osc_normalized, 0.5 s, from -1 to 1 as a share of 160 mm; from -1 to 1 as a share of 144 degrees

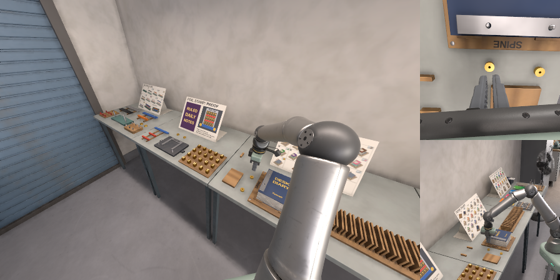R 537 -193 89, 0 0 -100, -79 61 0, 8. Base. Head -9 34. Camera 19 137 654, 82 -12 -56, -15 -99 0

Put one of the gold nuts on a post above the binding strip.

[0.012, 0.004, -0.221, 0.000, 0.000, 0.002, 0.28, 0.000, 0.000, 0.000, 0.000, 0.000]
